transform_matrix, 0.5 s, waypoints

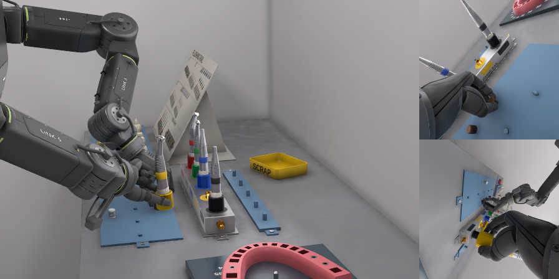R 422 -260 108, 84 19 -50, -21 98 1, 26, tips 13 20 104, 20 58 106, 5 58 105, -8 36 47, -19 35 42. L 430 -22 19, 0 1 -100, -98 22 0, 7, tips 13 -28 104, 18 -48 106, 3 -48 106, -11 -41 102, -23 -43 92. Base. Camera 329 -1433 514, 15 96 -25, 99 -16 -3
right matrix: -0.491 -0.214 0.844 0.422 -0.100 0.977 0.189 -0.260 -0.865 0.008 -0.501 0.108; gripper: 0.026; thumb: 0.013 0.020 0.104; index: 0.020 0.058 0.106; middle: 0.005 0.058 0.105; ring: -0.008 0.036 0.047; little: -0.019 0.035 0.042
left matrix: -0.220 -0.975 0.001 0.430 -0.975 0.220 0.005 -0.022 -0.005 0.000 -1.000 0.019; gripper: 0.007; thumb: 0.013 -0.028 0.104; index: 0.018 -0.048 0.106; middle: 0.003 -0.048 0.106; ring: -0.011 -0.041 0.102; little: -0.023 -0.043 0.092
base: 0.000 0.000 0.000

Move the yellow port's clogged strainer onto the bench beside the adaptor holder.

right matrix: -0.492 -0.214 0.844 0.422 -0.100 0.977 0.189 -0.260 -0.865 0.008 -0.502 0.108; gripper: 0.011; thumb: 0.015 0.042 0.097; index: 0.018 0.046 0.102; middle: 0.005 0.048 0.102; ring: -0.008 0.036 0.046; little: -0.018 0.035 0.043
left matrix: -0.220 -0.975 0.001 0.430 -0.975 0.220 0.006 -0.023 -0.006 0.000 -1.000 0.019; gripper: 0.013; thumb: 0.013 -0.025 0.105; index: 0.018 -0.052 0.107; middle: 0.003 -0.051 0.106; ring: -0.011 -0.044 0.102; little: -0.023 -0.045 0.092
